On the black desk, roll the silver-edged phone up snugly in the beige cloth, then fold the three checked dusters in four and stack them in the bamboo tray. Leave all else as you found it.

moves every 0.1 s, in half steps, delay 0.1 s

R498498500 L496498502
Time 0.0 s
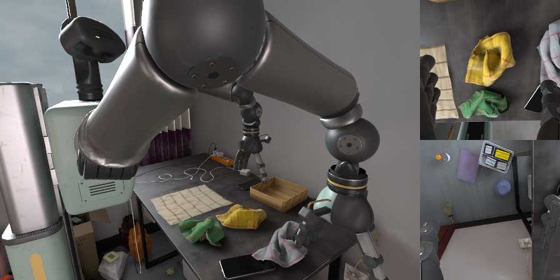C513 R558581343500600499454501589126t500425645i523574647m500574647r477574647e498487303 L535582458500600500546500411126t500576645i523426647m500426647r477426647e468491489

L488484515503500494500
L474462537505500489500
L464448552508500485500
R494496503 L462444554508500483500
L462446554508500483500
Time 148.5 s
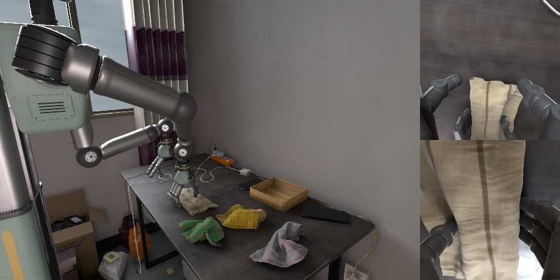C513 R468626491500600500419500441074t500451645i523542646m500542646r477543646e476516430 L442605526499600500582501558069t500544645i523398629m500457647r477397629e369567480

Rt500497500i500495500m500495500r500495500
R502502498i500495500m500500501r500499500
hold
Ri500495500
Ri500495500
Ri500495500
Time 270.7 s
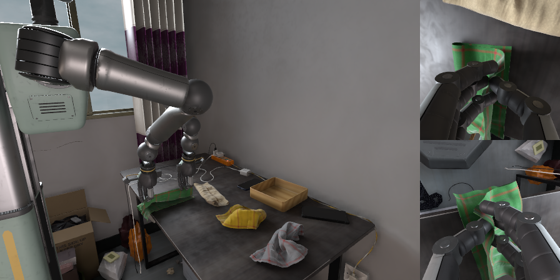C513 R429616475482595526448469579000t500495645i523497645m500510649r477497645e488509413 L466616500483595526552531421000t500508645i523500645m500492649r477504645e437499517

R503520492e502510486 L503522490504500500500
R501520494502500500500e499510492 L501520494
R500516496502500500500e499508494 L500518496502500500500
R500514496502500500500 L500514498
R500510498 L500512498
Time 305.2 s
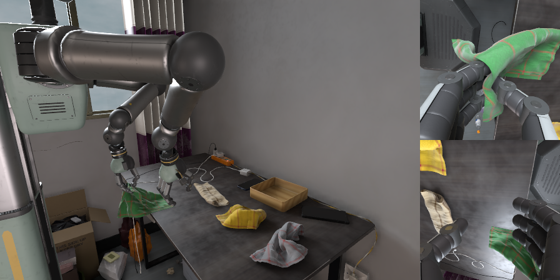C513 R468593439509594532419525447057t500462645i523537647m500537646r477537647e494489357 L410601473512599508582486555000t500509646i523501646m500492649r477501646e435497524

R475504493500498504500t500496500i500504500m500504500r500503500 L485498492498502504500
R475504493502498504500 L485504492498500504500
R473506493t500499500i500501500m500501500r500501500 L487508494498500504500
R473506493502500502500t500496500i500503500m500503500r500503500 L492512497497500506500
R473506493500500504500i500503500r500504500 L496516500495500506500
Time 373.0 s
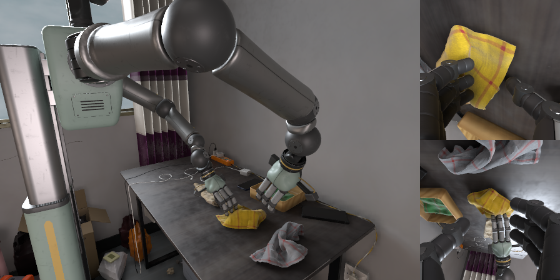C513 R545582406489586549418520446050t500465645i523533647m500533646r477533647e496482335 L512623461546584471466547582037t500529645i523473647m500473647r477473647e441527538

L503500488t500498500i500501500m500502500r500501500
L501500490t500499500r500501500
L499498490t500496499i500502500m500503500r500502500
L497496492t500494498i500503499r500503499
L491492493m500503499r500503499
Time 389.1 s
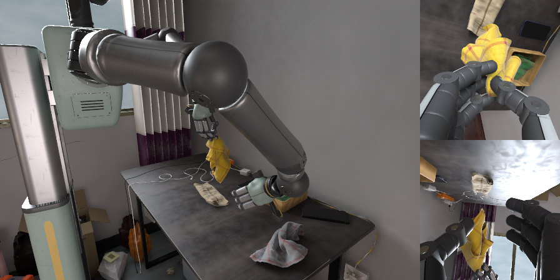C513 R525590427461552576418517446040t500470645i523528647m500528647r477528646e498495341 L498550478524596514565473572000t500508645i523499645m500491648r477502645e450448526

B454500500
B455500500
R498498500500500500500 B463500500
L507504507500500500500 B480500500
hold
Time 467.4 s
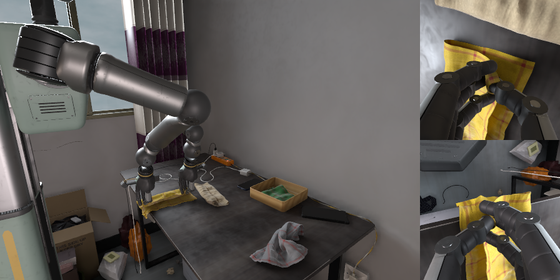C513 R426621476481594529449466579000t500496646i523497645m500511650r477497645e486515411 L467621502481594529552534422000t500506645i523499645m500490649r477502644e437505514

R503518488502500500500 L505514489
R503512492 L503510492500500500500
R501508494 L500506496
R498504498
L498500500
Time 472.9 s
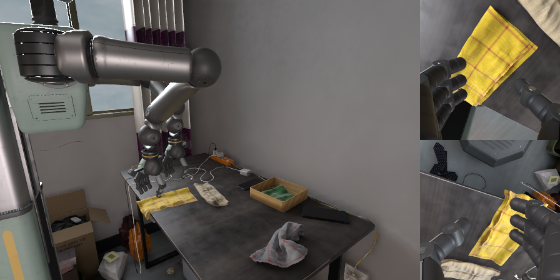C513 R441597455493599513410488543051t500465645i523534647m500534647r477533647e494487408 L453597501498600503590503457060t500540645i523462647m500462646r477462647e419488549

R515496472499470488500r500505500e502478498 L467494490493470487500t500509500i500491500m500492500r500491500
R513498473503470490500 L467498486497470488500i500492500m500492500
R511498473505470491500 L468500484499470488500t500506500
R511498471507470491500e509506459 L470500482502470486500
R513498473507470493500e511522439 L468500482502470486500
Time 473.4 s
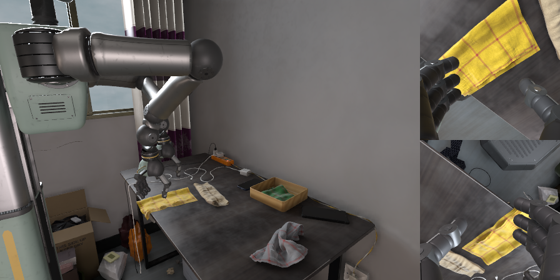C513 R444597449498599515402496518059t500461645i523537647m500538647r477537647e496484402 L445597498509600502598491482076t500548645i523454647m500454646r477454647e411492555

R513500473507470493500e510528431 L466500480502470486500e498512502
R511500475509470491500e506524430 L466500480502470486500r500499500e505514494
R511500475509468491500e503516434 L464502480502470486500e512514485
R511498475507468493500e501516434 L462504478501470488500e516518480
R511498477507468491500e496520427 L462504478502468486500e525524471
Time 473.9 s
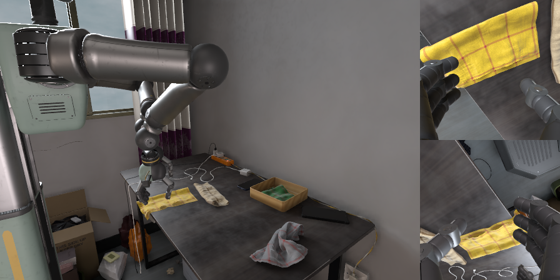C513 R448597442500598522401502488060t500461645i523538647m500538647r477537647e498490384 L436598493521598508597478510077t500548645i523453647m500453646r477453647e413496553

R509500477507468491500e494516431 L464504476502468486500e541516458
R509500477507470493500e490516428 L463506474502470486500e557504438
R510498479507470493500e487518422 L463506474502468486500e570502417
R508498481507470493500 L463506472501470488500e569504403
R506500483507472493500 L467506474501472488500e564506397
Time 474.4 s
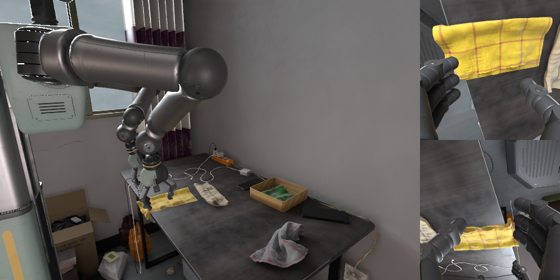C513 R451597437500596528409511461060t500461645i523538647m500538647r477537647e495494365 L427599486530594516587466536077t500548645i523453647m500453646r477453647e429499534

R504500486507476493500 L470506479501476490500e555500391
R503498490505480494500e485510456 L474506481501480492500e546490395
R503498494502486496500e486514462 L479504486501484494500e534486409
R500500496502490496500 L487502490500488496500e519488436
L492502497e508492467
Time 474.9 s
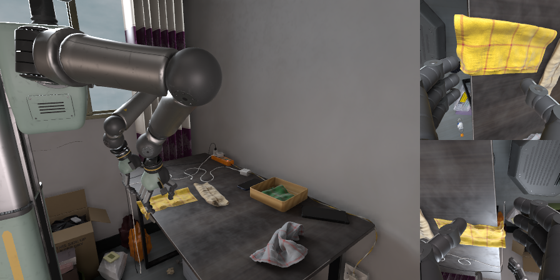C513 R452597434499595532417517446060t500461645i523538647m500538647r477537647e492496355 L422601481534591522577460549077t500548645i523453647m500453646r477453647e440497508

R498498502 Le501498494
L496498502500500500500
hold
hold
L498500500
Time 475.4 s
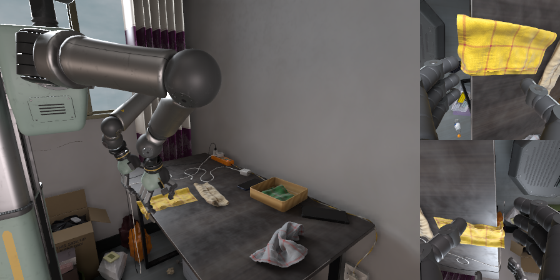C513 R452597434499595532418517446060t500461645i523538647m500538647r477537647e492496354 L422601481534591522577460550077t500548645i523453647m500453646r477453647e441497507

hold
L498504502t500504500i500496500m500497500r500496500
L496510500500500498500t500507500i500493500m500493500r500493500e499498488
L496518500t500510500i500490500m500490500r500490500e498500480
L496526500502502496500t500510500i500491500m500490500r500491500e498518484
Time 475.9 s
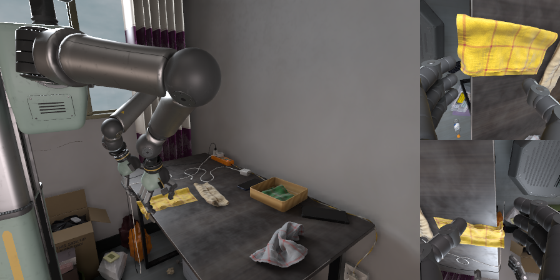C513 R453597434499595532418517446060t500461645i523538647m500538647r477537647e492495354 L422603481535591523576459550088t500554645i523447647m500447647r477447647e441497504

L496534500502502496500e493534489
L496540500502502496500e491538489
L496544502503502494500
L496544500503504494500i500499500e486546498
L496544500e478550520
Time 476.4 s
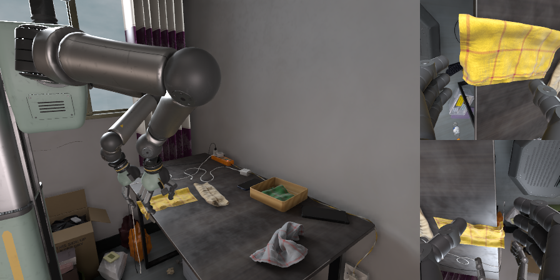C513 R452597434499595532418517446060t500461645i523538647m500538647r477537647e492496354 L422615481539589524576454547101t500560645i523442647m500441647r477442647e438508501

L498544502500500498500e475546529
L500544504500500498500e479536530
L502544504e478532532
L504538502e482522532
R498498500 L507532505e486512531
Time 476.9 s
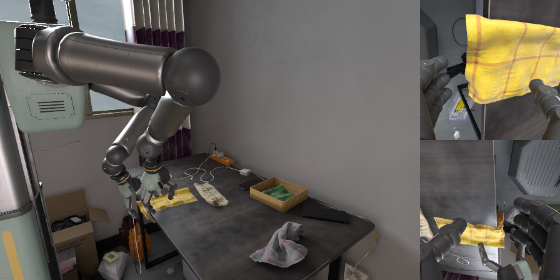C513 R452597434499595532418517446060t500461645i523538647m500538647r477537647e492496354 L422627482540588525575453546101t500560645i523441647m500441647r477442647e432519508

L509524507e491502527
L507516507e498496522
L505508507e498494516
hold
hold
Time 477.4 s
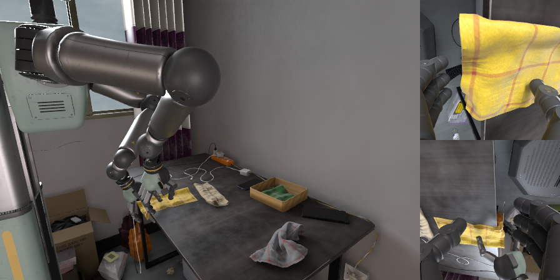C513 R453597434499595532418517446060t500461645i523538647m500538647r477537647e492496354 L425631483540588525575453546101t500561645i523441647m500441647r477442647e431519513

hold
hold
L506500505
L513502510498500500500e500486520
L519500514e499482528
L520498516e501480524
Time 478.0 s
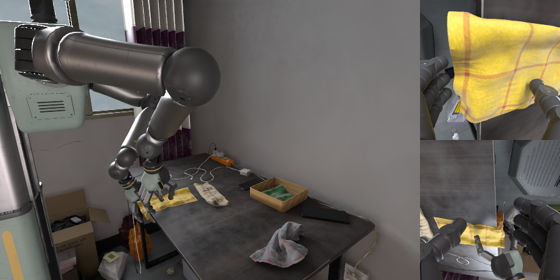C513 R453597434499595532418517446060t500461645i523538647m500538647r477537647e492496354 L427631485540588524575453546101t500561645i523441647m500441647r477442647e431517516

L519494512e500482522
L515490510t500498500i500501500m500502500e497486524
L506486505t500494500i500504500m500505500r500504500e494494521
L498484502t500495500m500505500e492500521
L494484499t500496500i500504500m500505500e492500513
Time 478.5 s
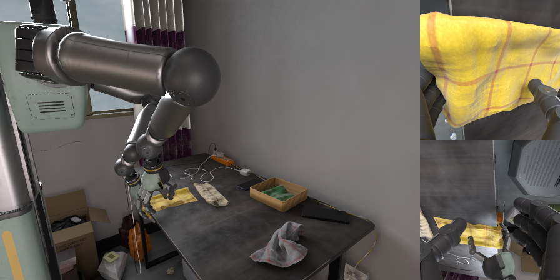C513 R453597434499595532418517446060t500461645i523538647m500538647r477537647e492496354 L431629487540588524575453546094t500557645i523444647m500445646r477444647e429515522

L494484497i500504500m500505500r500504500
L492484497t500498500i500504500m500505500
L492484497t500498500i500504500m500505500r500504500
L492484497t500497500i500505500m500505500r500504500
L492486497t500496500m500505500r500504500
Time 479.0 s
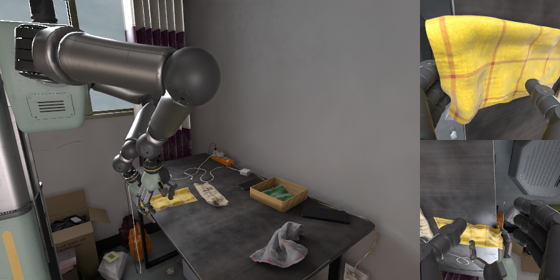C513 R453597434499595532418517446060t500461645i523538647m500538647r477537647e491496354 L429624486540589524575453546084t500554645i523450647m500452646r477450647e429515523

L492488497t500496500i500505500m500505500r500504500
L492488497t500496500i500505500m500505500r500504500
L492488497t500496500i500505500m500505500r500504500
L494490497t500496500i500505500m500505500r500504500
L494492497t500496500i500505500m500505500r500504500
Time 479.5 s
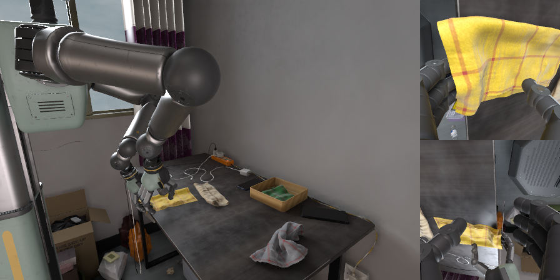C513 R453597434499595532418517446060t500461645i523538647m500538647r477537647e491496354 L428622486540588524575453546073t500550645i523456647m500458646r477454647e428516523

L492494497t500496500i500505500m500505500r500504500
Lt500496500i500505500m500505500r500505500
L494496499t500496500i500505500m500505500r500505500
Lt500495500i500505500m500505500r500505500
L496496500t500495500i500505500m500505500r500505500
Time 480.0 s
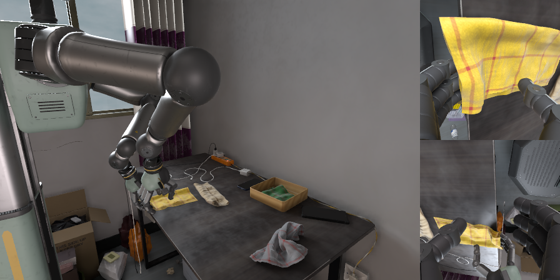C513 R453597434499595532418517446060t500461645i523538647m500538647r477537647e491496354 L427621485540588524575453546061t500544645i523463647m500465646r477461647e428517523

L496498500t500495500i500505500m500505500r500505500
L496500498t500495500i500505500m500505500r500505500
L494502497t500495500i500505500m500505500r500505500
L492502497t500495500i500505500m500505500r500505500
L492502499t500495500i500505500m500505500r500506500
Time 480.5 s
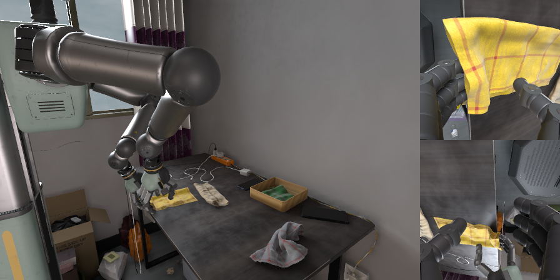C513 R453597434499595532418517446060t500461645i523538647m500538647r477537647e491496354 L426621485540588524575453546048t500538645i523470647m500472647r477467647e428517522

L494502497t500495500i500506500m500505500r500506500
L494502497t500495500i500505500m500505500r500506500
L492500497t500495500i500505500m500505500r500506500
L492500499t500495500i500506500m500505500r500506500
L492502497t500495500i500506500m500505500r500506500
